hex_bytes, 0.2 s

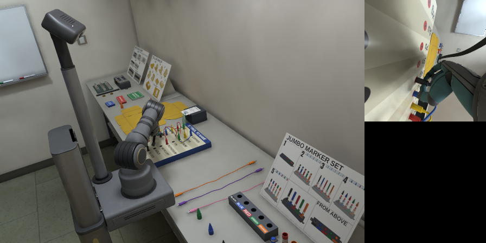R -261 924 1702, 54 64 54, -70 0 71, 5, tips 13 27 90, 15 51 93, 6 38 52. Base. Camera 981, -6 45 89, 99 14 0

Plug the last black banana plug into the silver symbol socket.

7847F76DF800800800DA17F97CC7FE7F486B7F68007F3834800800800
